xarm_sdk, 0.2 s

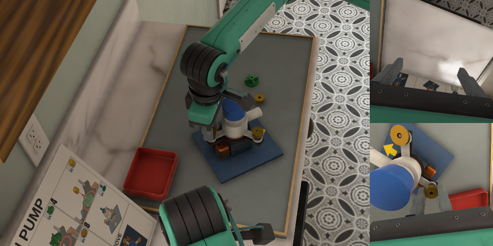R 600 -187 114, 0 0 -100, 24 97 0, 24. L 574 184 210, 0 0 -100, 0 100 0, 110. Base. Camera 495 464 980, 15 -60 -78, -99 -11 -10
right.set_servo_cartesian([600.1, -186.8, 113.9, -179.9, -0.2, 166.2])
right.set_gripper_position(186)
left.set_servo_cartesian([573.6, 184.3, 209.8, 180.0, -0.1, -180.0])
left.set_gripper_position(850)
base.move(0.0, 0.0, 0.0)

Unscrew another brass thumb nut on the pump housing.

right.set_servo_cartesian([600.5, -186.7, 114.8, -180.2, -0.3, 194.5])
right.set_gripper_position(0)
left.set_servo_cartesian([573.4, 184.4, 209.9, 180.0, -0.1, -180.0])
base.move(-0.1, 0.0, 0.0)
